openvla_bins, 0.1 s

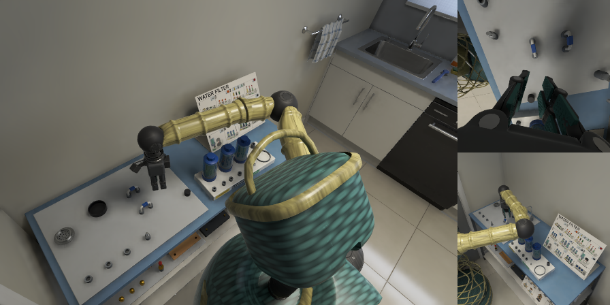R -269 112 981, -11 67 74, -26 -73 63, 28. Camera 986, 11 -67 -73

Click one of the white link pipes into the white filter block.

121 134 128 130 118 118 64
